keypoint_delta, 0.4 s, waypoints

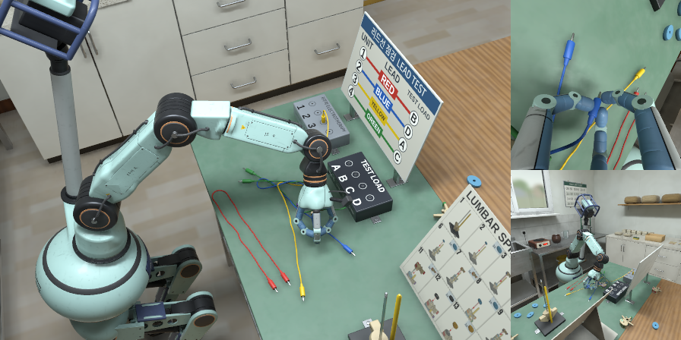R 33 1283 891, -3 85 -52, -87 -28 -41, 11, tips 0 -12 130, 15 8 142, -3 11 130. Base. Camera 1322, -7 74 66, 100 10 0

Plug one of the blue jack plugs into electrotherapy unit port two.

R493469542515498501547499497t500509494i499500500m503486493 B500500500
